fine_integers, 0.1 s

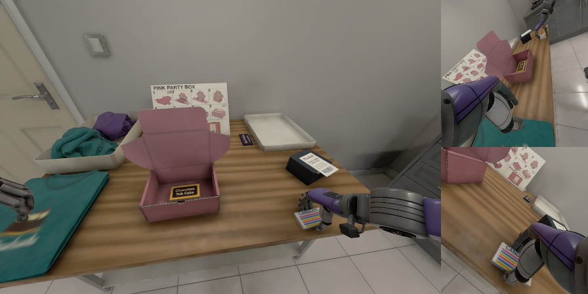R 399 -323 15, 0 0 -100, 99 11 0, 47, tips 15 13 125, 21 76 126, 4 75 126, -13 76 122. L 394 395 171, 0 0 -100, -59 81 0, 30, tips 15 -24 125, 21 -70 125, 4 -69 126, -12 -70 122. Base. Camera 191 -11 463, 80 -11 -59, -13 -99 0
39937,-32317,1505,20990,23323,5,4706,1490,1348,12499,2090,7565,12585,397,7544,12581,-1269,7607,12153,39429,39535,17126,-9791,29827,16,3033,1521,-2416,12454,2058,-6957,12517,446,-6940,12571,-1244,-6985,12177,0,0,0

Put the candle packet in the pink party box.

39932,-32327,1387,21007,23297,-17,3234,1590,2048,12399,2090,7165,12485,397,7344,12482,-1269,7157,12152,39441,39523,17126,-9790,29828,18,3007,1510,-2443,12450,2013,-6941,12521,443,-6946,12568,-1241,-6937,12173,0,6,-1
